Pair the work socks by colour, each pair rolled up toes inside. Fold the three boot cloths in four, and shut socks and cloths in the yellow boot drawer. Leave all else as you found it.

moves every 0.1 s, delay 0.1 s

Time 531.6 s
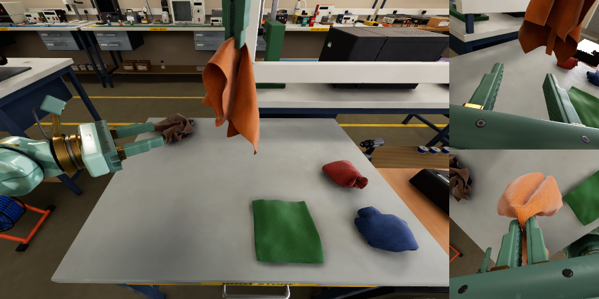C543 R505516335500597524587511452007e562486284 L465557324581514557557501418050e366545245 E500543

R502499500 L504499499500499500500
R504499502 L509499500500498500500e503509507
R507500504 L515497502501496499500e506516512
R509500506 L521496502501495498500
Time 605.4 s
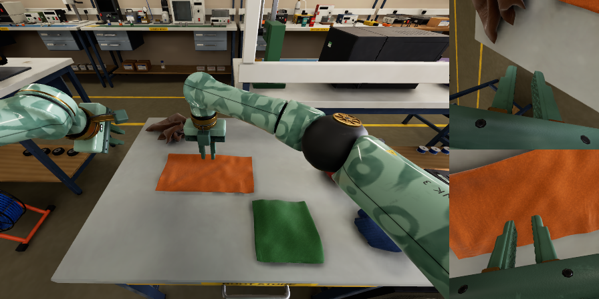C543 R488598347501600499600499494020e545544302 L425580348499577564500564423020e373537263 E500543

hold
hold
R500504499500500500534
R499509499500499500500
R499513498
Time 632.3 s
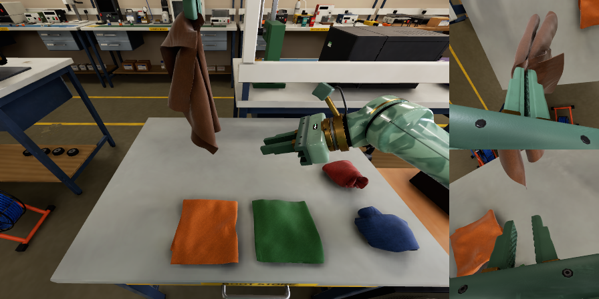C543 R525567327422553534540500591020e623564269 L488508343500597525450522416003e441486283 E500543

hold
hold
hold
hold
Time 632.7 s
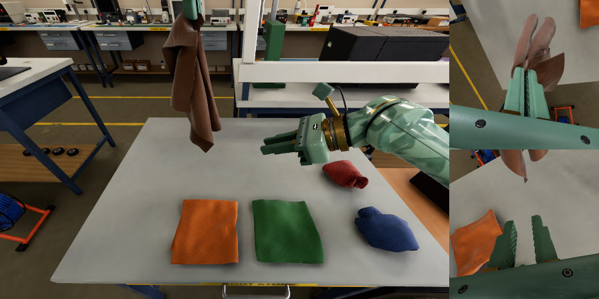C543 R525567327422553534540500591020e623564269 L488508343500597525450522416003e441486283 E500543

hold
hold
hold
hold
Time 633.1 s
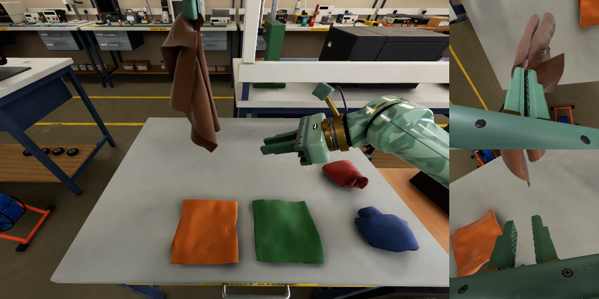C543 R525567327422553534540500591020e623564269 L488508343500597525450522416003e441486283 E500543

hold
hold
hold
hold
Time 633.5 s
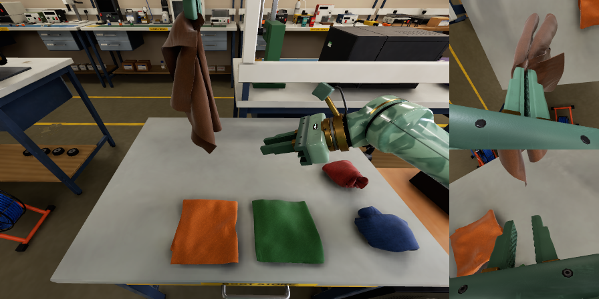C543 R525567327422553534540500591020e623564269 L488508343500597525450522416003e441486283 E500543

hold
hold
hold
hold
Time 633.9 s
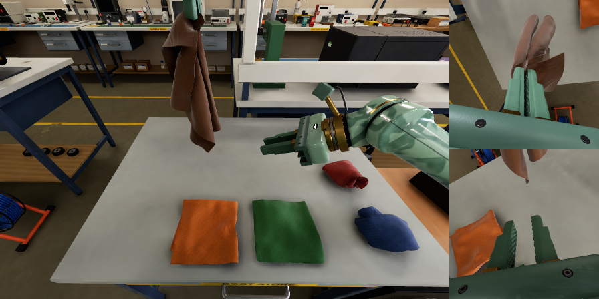C543 R525567327422553534540500591020e623564269 L488508343500597525450522416003e441486283 E500543

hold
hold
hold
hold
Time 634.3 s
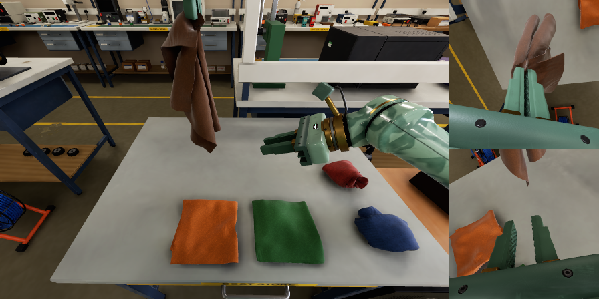C543 R525567327422553534540500591020e623564269 L488508343500597525450522416003e441486283 E500543

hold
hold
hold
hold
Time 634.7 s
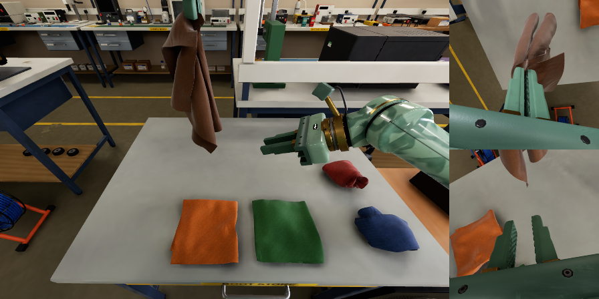C543 R525567327422553534540500591020e623564269 L488508343500597525450522416003e441486283 E500543

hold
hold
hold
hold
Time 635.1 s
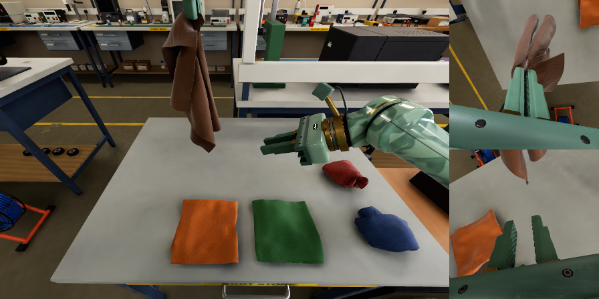C543 R525567327422553534540500591020e623564269 L488508343500597525450522416003e441486283 E500543

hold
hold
R500499500498503500512
R501499501496507500500
R501499502494511500500
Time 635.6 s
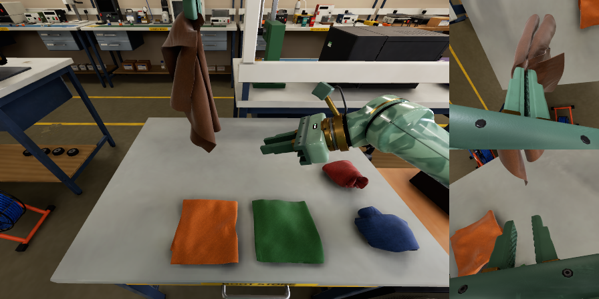C543 R525567327424554536545503589032e623563269 L488508343500597525450522416003e441486283 E500543

R501499503492513500500
R501499504491514500500
R501499506491514500500
R501498507491514500500
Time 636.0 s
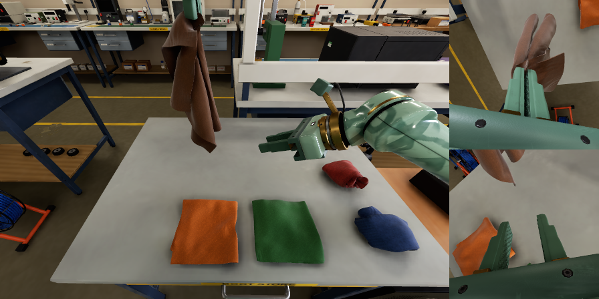C543 R526567329432559544562514577032e622561272 L488508343500597525450522416003e441486283 E500543

R501497508491514500500
R501497509491514500500
R501497510491514500500
R501497511491515500500
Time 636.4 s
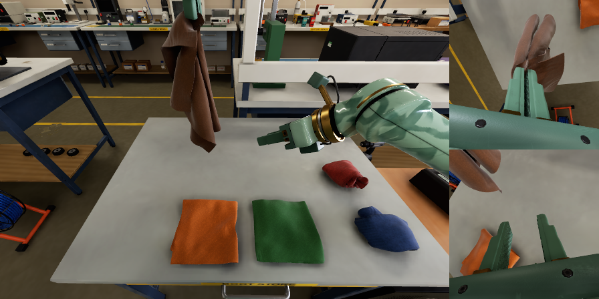C543 R526566333442565549577524560032e618557278 L488508343500597525450522416003e441486283 E500543

R501496511491515500500
R502496512492514500500
R501496513492514500500
R501496514491514501500
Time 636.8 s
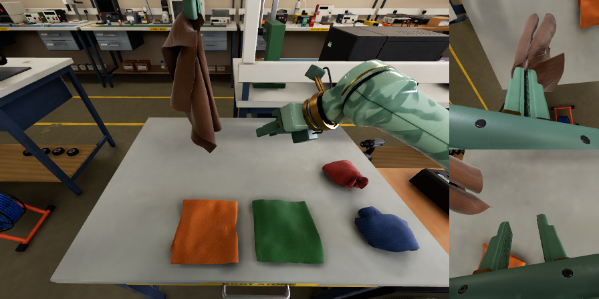C543 R527565339453572551587530538032e614553284 L488508343500597525450522416003e441486283 E500543

R500496515491514500500
R501496515491514500500
R501496516491515500500
R501496516492514500500
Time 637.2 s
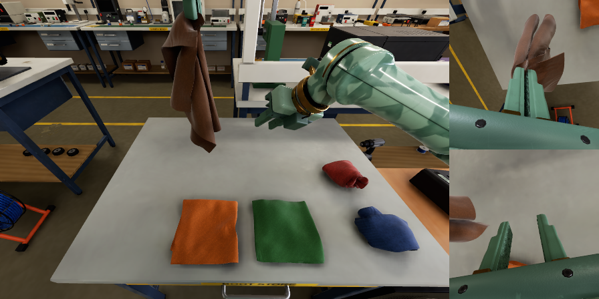C543 R527563346463579550593535514032e608547290 L488508343500597525450522416003e441486283 E500543

R500495517492514500500
R500496517491514500500
R500496518491515500500
R500496518492514500500
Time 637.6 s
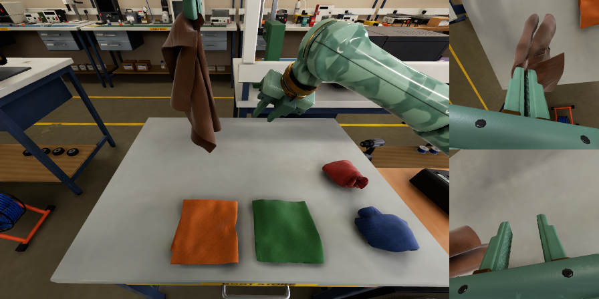C543 R527562354473585545593535488032e600540295 L488508343500597525450522416003e441486283 E500543

R500496518492514500500
R500496519492514500500
R499497520492514501500
R497500525496514502500
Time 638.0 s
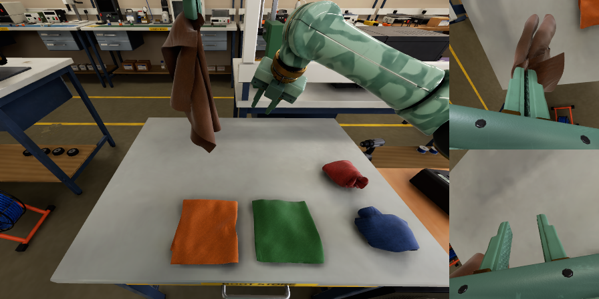C543 R527561362482591538588532465032e590535299 L488508343500597525450522416003e441486283 E500543

R496502531501513504500
R494508537504512505500
R492513540506510504500
R493512534506507503500
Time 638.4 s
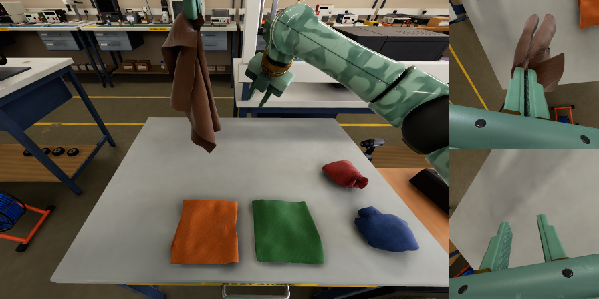C543 R525563376484589542579537451032e582535302 L488508343500597525450522416003e441486283 E500543

R495508523505505503500
R498504512
hold
hold
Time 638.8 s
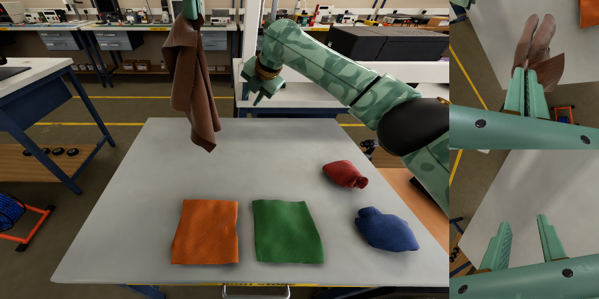C543 R523567385484587547574542448032e575538303 L488508343500597525450522416003e441486283 E500543

hold
R499495494503497501500
R498491487506494503500
R498487481508492505500
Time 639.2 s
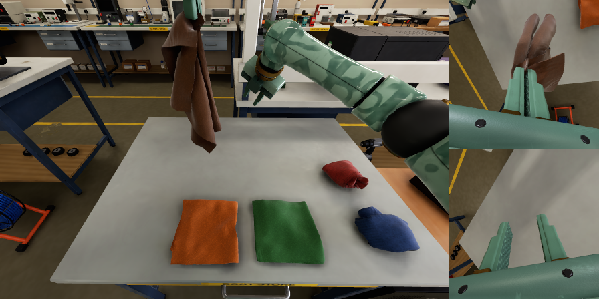C543 R522565382480584551576546454032e580539302 L488508343500597525450522416003e441486283 E500543

R497485477509490506500
R496483476509488506500
R496483477509488506500
R496482477509488507500
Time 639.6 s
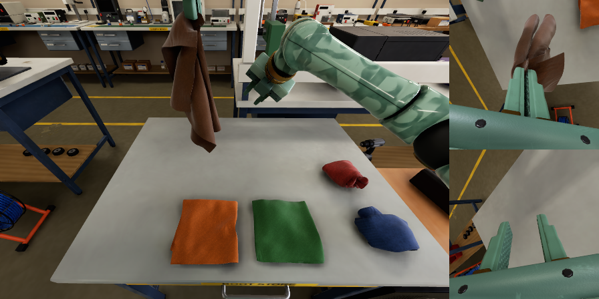C543 R521558373465574557577558473032e593543298 L488508343500597525450522416003e441486283 E500543

R496481476510488507500
R496480476510488507500
R496480477509488506500
R496480478510487506500
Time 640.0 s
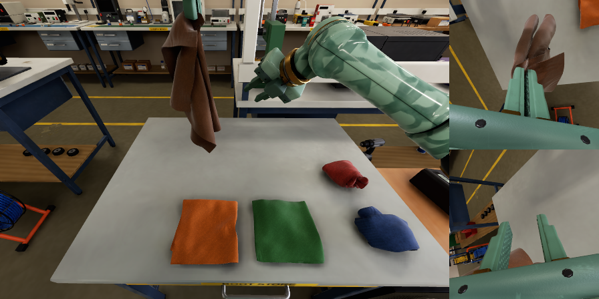C543 R520550363448561560574568496032e603547293 L488508343500597525450522416003e441486283 E500543

R496480479510488507500
R496479479510488507500
R495479479510488506500
R495479479509488506500
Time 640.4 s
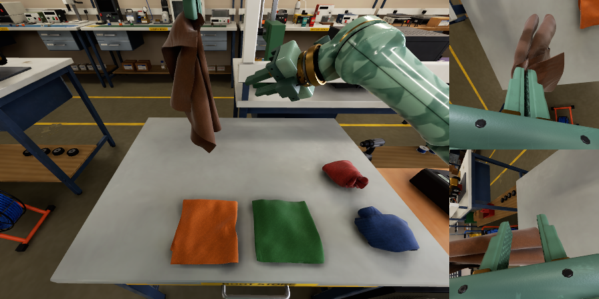C543 R518541354432546557566573519032e609550288 L488508343500597525450522416003e441486283 E500543

R495479479509488507500
R495479480510488507500
R495479481510488507500
R493478481510488507500
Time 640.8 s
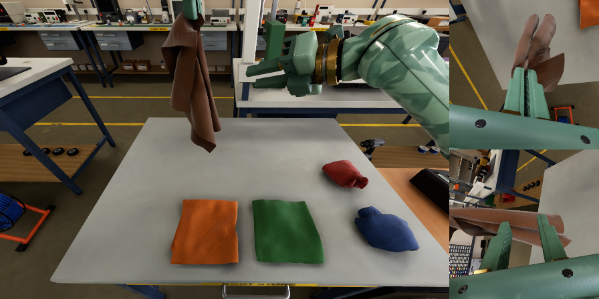C543 R516532345419531549553574541032e612554285 L488508343500597525450522416003e441486283 E500543

R490478480510488506500
R482478481509488506500
R474478482509489507500
R467477483510489507500e475510515
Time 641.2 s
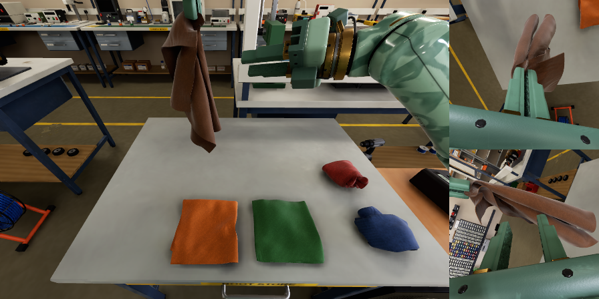C543 R510524338410518539539572557032e611556285 L488508343500597525450522416003e441486283 E500543

R464477483510489506500
R470482486508491505500
R479488490505494504500
R490493495503497502500
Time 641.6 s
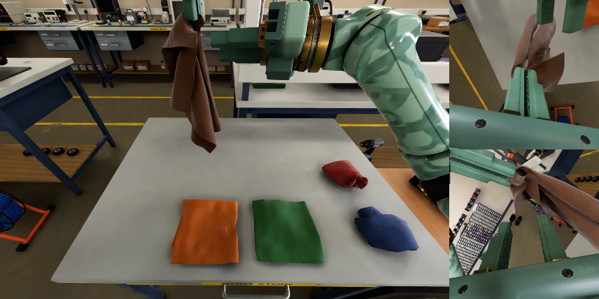C543 R497516332404507527524567571032e600559292 L488508343500597525450522416003e441486283 E500543

hold
hold
hold
R496500500
R491500501
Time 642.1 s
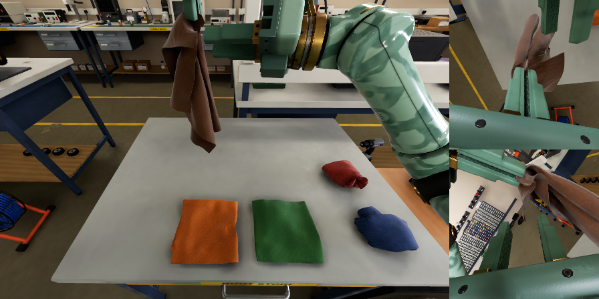C543 R495515331403505526523565572032e598559293 L488508343500597525450522416003e441486283 E500543

R486500503499500500500
R484500504
R483500504
R483499504
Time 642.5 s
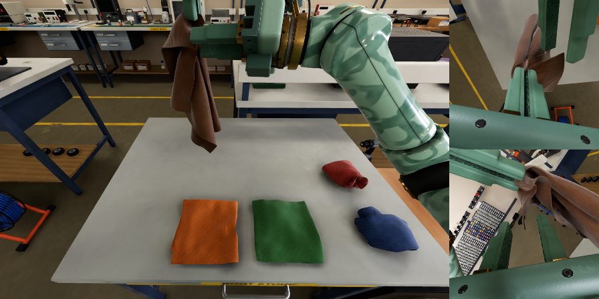C543 R488515333403505525523566572032e592558296 L488508343500597525450522416003e441486283 E500543

R486500503
R491500502499500500500
R496499500
hold
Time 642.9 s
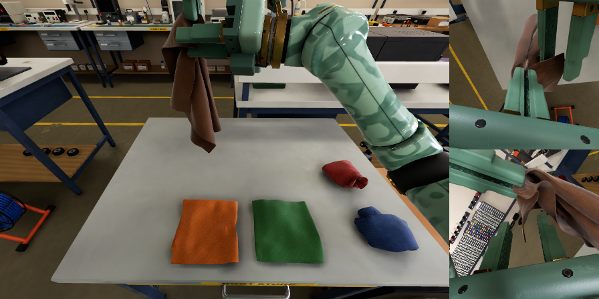C543 R484515334403506525522567571032e588558298 L488508343500597525450522416003e441486283 E500543

R500499499
hold
hold
R500499499500500500468
hold
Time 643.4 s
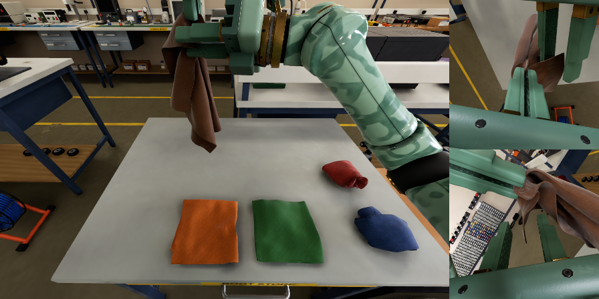C543 R484515334403506525523567571032e588557298 L488508343500597525450522416003e441486283 E500543

hold
hold
hold
hold
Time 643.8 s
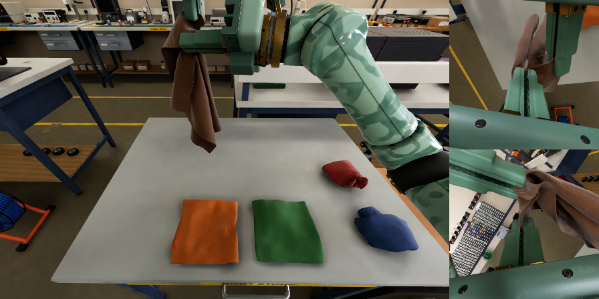C543 R484515334403506525523567571002e588557298 L488508343500597525450522416003e441486283 E500543

hold
hold
L500500499500500500519
hold
hold
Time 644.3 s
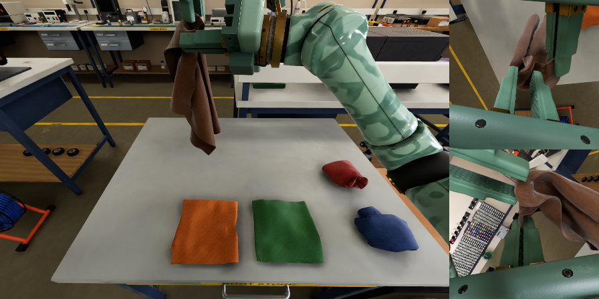C543 R484515334403506525523567571002e588557298 L488509343500597525450522416022e441487283 E500543

hold
hold
hold
hold
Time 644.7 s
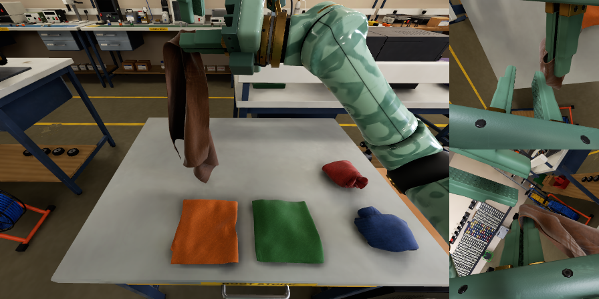C543 R484515334403506525523567571002e588557298 L488509343500597525450522416022e441487283 E500543

hold
hold
hold
R503499500501499499500 L493491499500500500508
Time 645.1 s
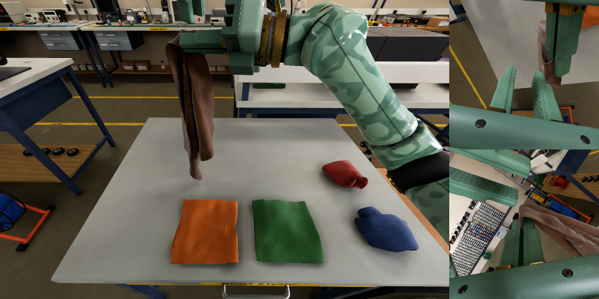C543 R484515334403506525523567571002e588557298 L488509343500597525450522416022e441487283 E500543

R507497501503498497500 L485483499e498500499
R511495501505496493500 L477480500501502500500e492500500
R513495501505495490500 L473483501502505501500e485499499
R512494502506494489500 L475490500505509501500
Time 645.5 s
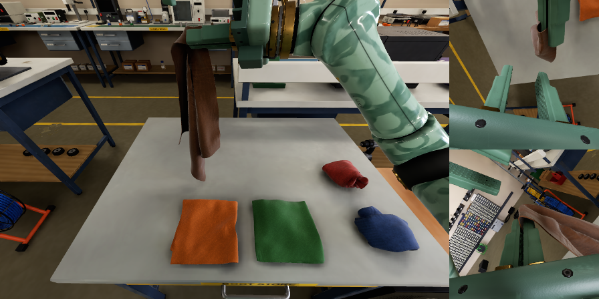C543 R487513335403511522524562575002e590555298 L481502343501597525449522417030e439486283 E500543

R510495501506493488500 L479498499507512501500
R509496502506493487500 L480503499508513501500
R509496502506494488500 L481505499508514502500
R509495502506494488500 L482507498508514502500
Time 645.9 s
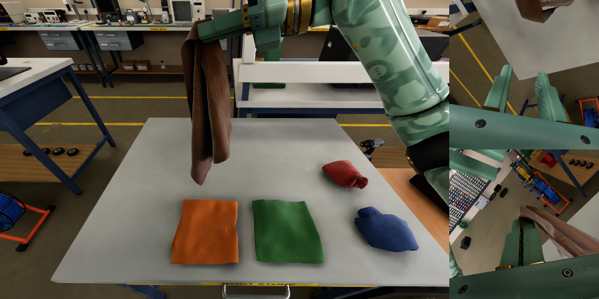C543 R492512336405527514526550583002e590546299 L471502343505594535434529430030e426488283 E500543

R508495501506494488500 L483508497507514501500
R507495501506493488500 L485508497507514501500
R508496502507493487500 L486509497508514502500
R508496502507494487500 L488510496508514502500
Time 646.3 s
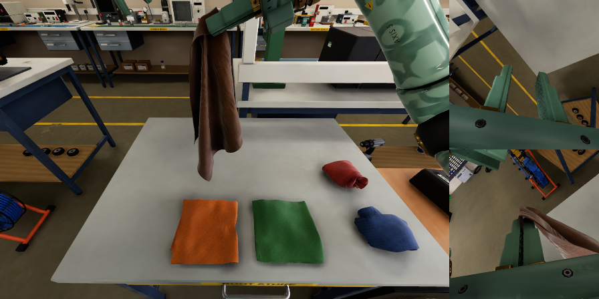C543 R496510337411545507525536590002e587534300 L464506342512588546419535453030e408499283 E500543

R508496502506494488500 L489510495507514501500
R507496502506494488500 L490511496507514501500
R507497502506494488500 L492512496508514501500
R507497502506494488500 L494512496508514501500
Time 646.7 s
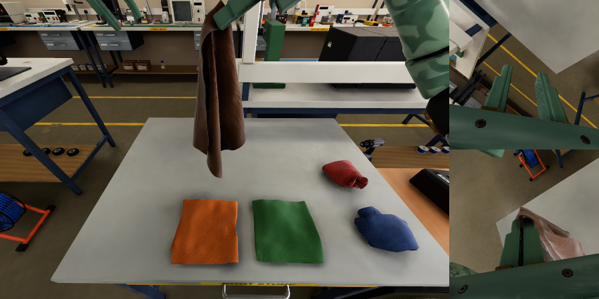C543 R499509338420560504521523595002e583524300 L459511340521583552411538476030e398509283 E500543

R507497501506494488500 L496512496507514502500
R507498501506494487500 L498512496507514502500
R508498502507494488500 L500511496508514501500
R507498501506494489500 L502512497508514501500
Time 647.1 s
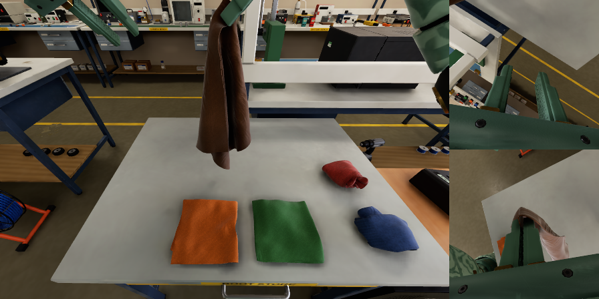C543 R502508339430571502516512598002e580518300 L458515339529578556407538497030e393517283 E500543

R507499501506494489500 L502513497507514501500
R507498501506494489500 L502513497507514501500
R507498502506495489500 L503513496508514501500
R507498501506495488500 L503514496508514502500
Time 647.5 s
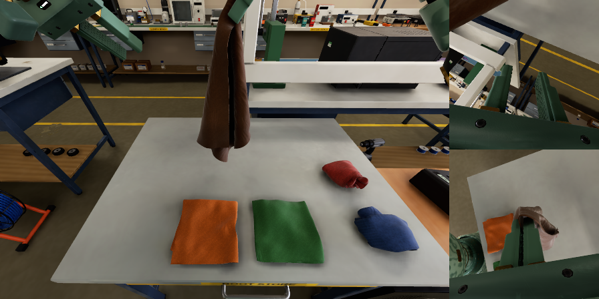C543 R505507340444583504507500600002e574509298 L459522338542571557409534524030e388530282 E500543

R507498501506494488500 L503515496508515502500
R507498501506494489500 L504516496507515501500
R507499502505495489500 L504517496507514501500
R507499502505494489500 L505518496508514501500
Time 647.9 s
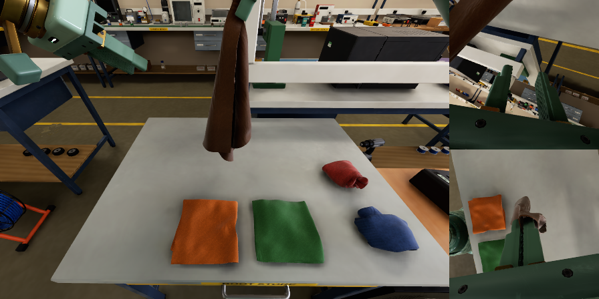C543 R508507341456590506499492600002e570505296 L461528336551566555415529544030e386538280 E500543

R507498501506494489500 L506518496508514501500
R507498501506494489500 L507518496508514501500
R507498501506494489500 L507519496508514501500e502527496
R506498501506495489500 L508520496508514502500
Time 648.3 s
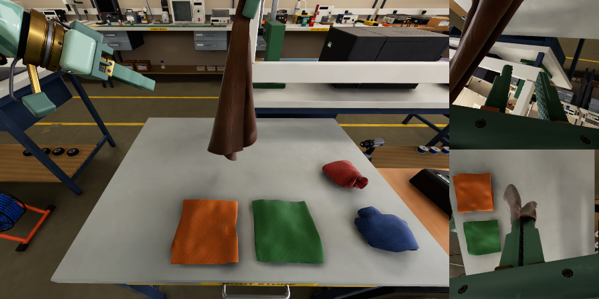C543 R511507342471595511488485598002e565500294 L463536335561560551426521564030e384549278 E500543

R506498501506495489500 L509520496507514502500
R506499501506494489500e495489494 L510520495507514501500
R506499501506494489500e496489494 L511521495508514501500
R506498501505494489500e495491494 L513522495508514501500
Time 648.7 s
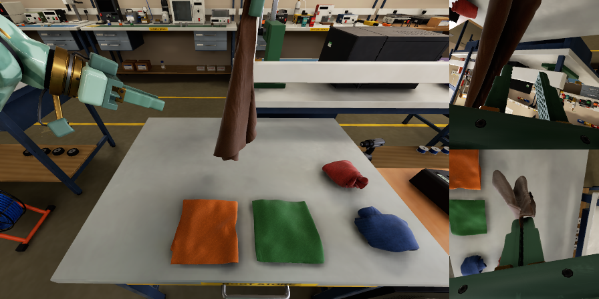C543 R514506343488598519475479594002e562495291 L468546333571556543444509582030e386563275 E500543

R505498501505494490500e496492494 L513521496507514501500
R504499501505496492500e498493496 L511518497506511501500
R503499501503497494500e499496496 L508512497504507501500
L505505498502504501500
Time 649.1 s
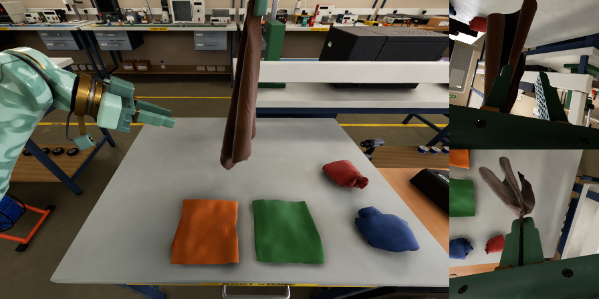C543 R515506343498597524467477591002e561493289 L472554332577553536457502590030e389570274 E500543

L502501498
L500500499500500500500
hold
hold
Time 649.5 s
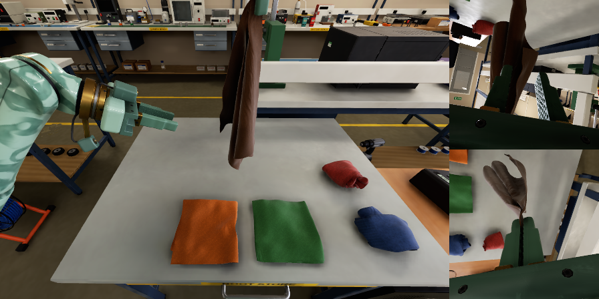C543 R516506343499597524465477591002e561492289 L473555331577553535459500591030e390571274 E500543

hold
hold
R500500499
hold
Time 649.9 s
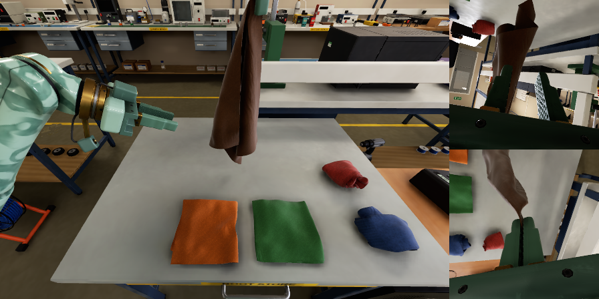C543 R516506343499597524465477591002e561492289 L473555331577553535459500591030e390571274 E500543

hold
hold
hold
hold
